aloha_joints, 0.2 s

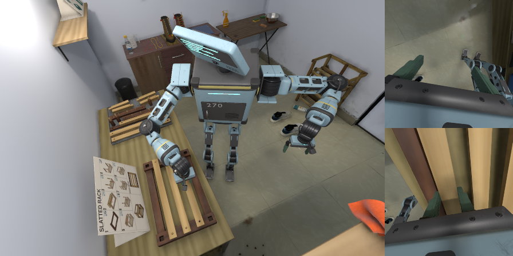R joints 78 34 -74 90 67 -90 26, 502 -184 79, 0 -1 -100, 46 -89 1, 38. L joints 115 101 -117 134 -103 79 -145, 261 435 135, 0 0 -100, 0 -100 0, 110. Torso joints 485. Base. Camera 890 7 1084, -61 -17 -77, -15 98 -9
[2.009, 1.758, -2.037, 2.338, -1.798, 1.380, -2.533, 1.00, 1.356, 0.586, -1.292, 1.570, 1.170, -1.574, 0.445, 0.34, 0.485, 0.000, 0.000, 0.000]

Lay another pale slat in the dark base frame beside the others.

[2.009, 1.758, -2.038, 2.338, -1.798, 1.380, -2.533, 1.00, 1.345, 0.584, -1.296, 1.563, 1.159, -1.559, 0.443, 0.25, 0.486, 0.000, 0.000, 0.000]
